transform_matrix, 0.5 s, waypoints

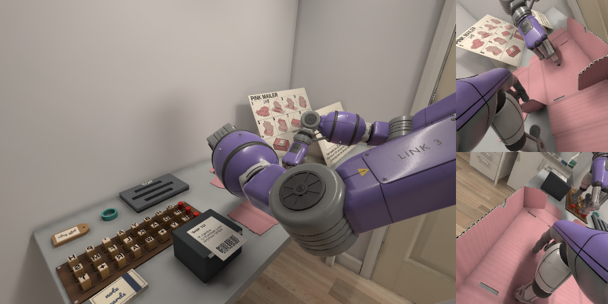R 505 -96 17, -4 0 -100, 2 100 0, 45, tips 16 6 125, 15 89 126, 6 44 73, -10 40 65. L 566 112 70, 12 -9 -99, -21 97 -11, 28, tips 16 -17 107, 16 -77 108, 6 -44 74, -10 -40 66. Base. Camera 177 614 449, 62 -68 -39, -73 -68 1
right matrix: -0.999 0.017 -0.039 0.505 0.017 1.000 0.000 -0.096 0.039 -0.001 -0.999 0.017; gripper: 0.045; thumb: 0.016 0.006 0.125; index: 0.015 0.089 0.126; middle: 0.006 0.044 0.073; ring: -0.010 0.040 0.065
left matrix: -0.969 -0.214 0.124 0.566 -0.225 0.971 -0.086 0.112 -0.102 -0.111 -0.989 0.070; gripper: 0.028; thumb: 0.016 -0.017 0.107; index: 0.016 -0.077 0.108; middle: 0.006 -0.044 0.074; ring: -0.010 -0.040 0.066
base: 0.000 0.000 0.000

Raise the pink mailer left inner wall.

right matrix: -0.999 0.014 -0.050 0.502 0.014 1.000 -0.003 -0.098 0.050 -0.004 -0.999 0.003; gripper: 0.052; thumb: 0.015 0.001 0.124; index: 0.015 0.093 0.126; middle: 0.006 0.044 0.072
left matrix: -0.925 -0.377 0.054 0.518 -0.381 0.917 -0.119 0.180 -0.005 -0.131 -0.991 0.018; index: 0.016 -0.078 0.108; middle: 0.006 -0.043 0.075
